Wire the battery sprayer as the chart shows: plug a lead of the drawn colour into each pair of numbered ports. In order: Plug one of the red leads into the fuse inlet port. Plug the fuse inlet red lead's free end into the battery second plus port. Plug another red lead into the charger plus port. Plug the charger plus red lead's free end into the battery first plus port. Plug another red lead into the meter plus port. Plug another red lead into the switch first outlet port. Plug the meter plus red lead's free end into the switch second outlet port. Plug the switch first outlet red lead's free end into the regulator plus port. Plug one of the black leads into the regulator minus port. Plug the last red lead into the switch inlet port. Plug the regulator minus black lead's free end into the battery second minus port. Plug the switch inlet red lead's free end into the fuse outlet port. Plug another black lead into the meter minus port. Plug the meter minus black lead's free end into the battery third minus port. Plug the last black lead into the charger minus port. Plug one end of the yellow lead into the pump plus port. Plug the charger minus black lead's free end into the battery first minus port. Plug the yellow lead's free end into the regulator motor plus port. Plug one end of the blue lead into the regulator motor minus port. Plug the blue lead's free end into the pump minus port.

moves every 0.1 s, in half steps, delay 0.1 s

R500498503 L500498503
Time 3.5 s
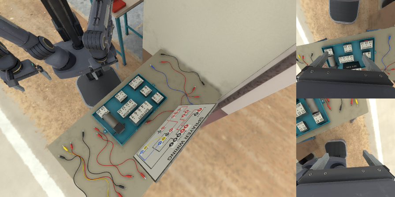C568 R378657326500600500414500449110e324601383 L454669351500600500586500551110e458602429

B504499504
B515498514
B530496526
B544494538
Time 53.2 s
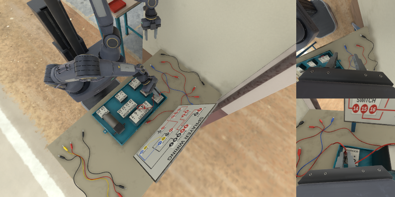C568 R531722344561572467453500412010e446628332 L515684429506598480596500529050e438599440

R497520499
hold
R497518499
R497508499
R497498499
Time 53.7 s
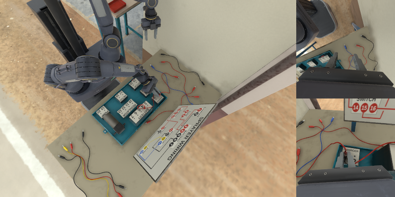C568 R531722344562571467453500412010e446628331 L515684429506598480596500529050e438599440

R498496501
hold
hold
hold
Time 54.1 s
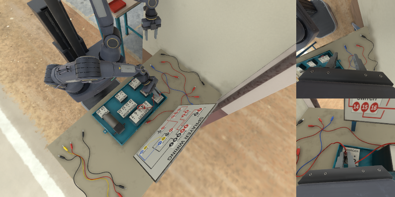C568 R531722344560573468453500412010e446628331 L515684429506598480596500529050e438599440

R498496501502500499510 L496498500500500500476
R498496501502500499507
hold
L498500501
hold
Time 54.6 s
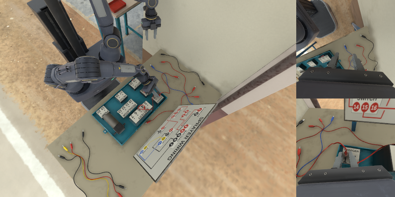C568 R531722344561573468453500412017e445628331 L515684429506598480596500529029e438599440

hold
R493490499 L501500493502506499500
R488472502 L507506480504514500500
R483452507501494502500 L513512470507524501500
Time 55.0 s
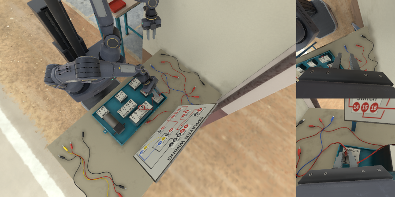C568 R530721344560573468453500412017e444627330 L516684428505598481596500526026e440599441

R478440510503486505500 L516514463510532501500
R475434509506478510500 L518514462512536500500
R477432508505470513500 L518514462512538500500
R480432502504466516500 L517514461512538500500
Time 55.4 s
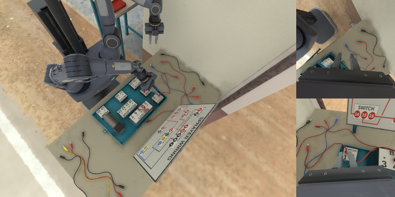C568 R526708346560577477464501407017e434619324 L520688420501599488600500503026e451598444

R481434490504466516500 L517514461511538499500
R482434480504466519509 L518514462511538496500
R484440472503464517500 L516516463511538496500
R486446462501464518500e475522439 L518516462511538496500
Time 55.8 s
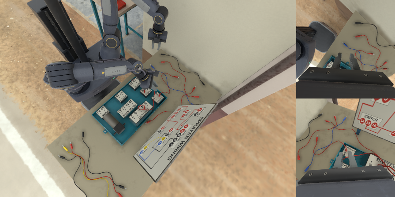C568 R523695344553584494488501401017e425619312 L524691412499600496597500475026e462599446

R482452453499464519500 L518514462511538496500
R480462445499464519500 L518514462510538494500
R478476441498464517500 L518514462509536495500
R478484437495464516500 L518514462508536493500
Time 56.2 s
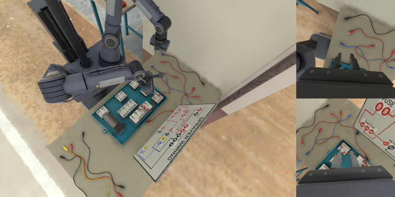C568 R520686333542591507514501401026e421624302 L528695404502600504586500449026e474602446

R478488437495464516500 L518514462509538492500
R478490437494466517500 L518514462508538491500
R477494435493466516500 L519514464508536491500
R477496435492466514500 L519514464507538492500
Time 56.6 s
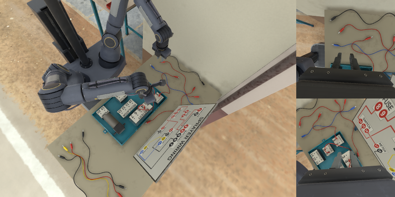C568 R515683319528595512538501408026e422629297 L533698396510599509569500428026e483604444

R476498433490464515500e515528487 L518514462506538490500e542518490
R476498433490464515500 L518516462506538490500
R476500433488466516500 L518516462506538490500
R477500435487466514500 L518514462505538488500
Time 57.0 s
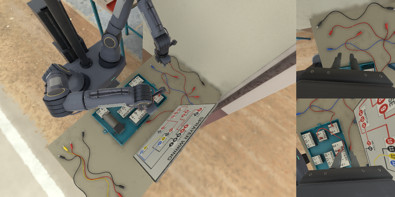C568 R511683305515598512560501420026e425634295 L537702388519598510547500412026e491608441

R478500437486464512500 L518514462504538486500
R476498433486464512500 L518514462502538487500
R477498435485466511500 L518514462503536489500
R477500435484466509500 L518514462502538487500
